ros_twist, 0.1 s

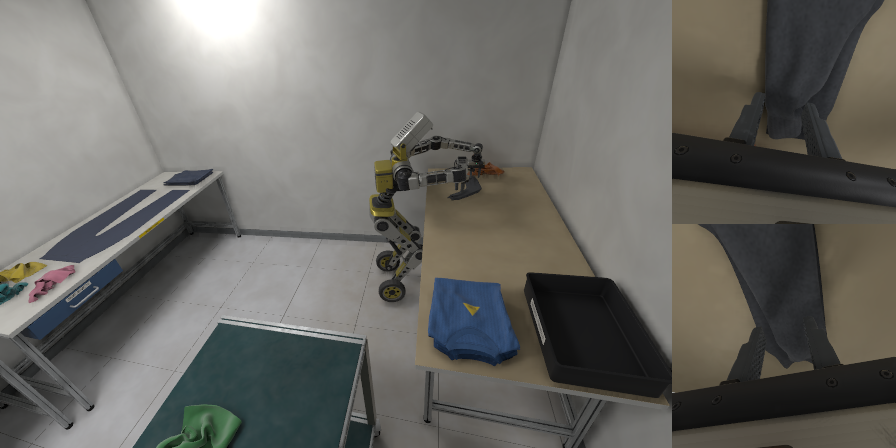R 440 5 844, 0 0 -100, 43 -90 0, 42. L 600 195 845, 1 0 -100, -98 19 -1, 42. Base. Camera -172 -1970 1913, -11 84 -54, 99 5 -13

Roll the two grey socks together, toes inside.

right_twist: {linear: {x: -0.020, y: -0.037, z: 0.062}, angular: {x: 0.00, y: 0.00, z: 0.00}}
right_gripper: {position: 0.042}
left_twist: {linear: {x: -0.024, y: 0.001, z: 0.062}, angular: {x: 0.03, y: 0.08, z: -0.08}}
left_gripper: {position: 0.042}
cmd_vel: {linear: {x: 0.000, y: 0.000}, angular: {z: 0.00}}
